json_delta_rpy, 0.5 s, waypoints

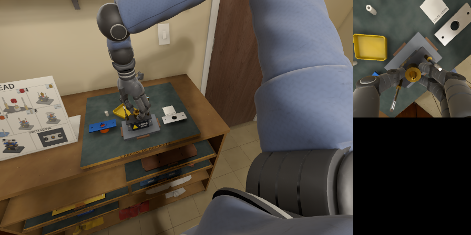R 641 -196 123, 0 0 -100, -90 -44 0, 27, tips 0 -25 176, 15 24 178, -15 24 178. Base. Camera 123 -53 588, 58 -41 -70, -57 -82 0

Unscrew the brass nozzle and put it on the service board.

{"arm": {"position": {"x": 0.4, "y": -1.8, "z": 0.3}, "rotation": {"roll": 0.0, "pitch": 0.2, "yaw": -36.1}, "grip": 0.20, "thumb": {"thumb_x": 0.0, "thumb_y": -1.1, "thumb_z": -0.1}, "index": {"index_x": 0.0, "index_y": 1.9, "index_z": -0.1}, "middle": {"middle_x": 0.0, "middle_y": 2.9, "middle_z": 0.0}}}
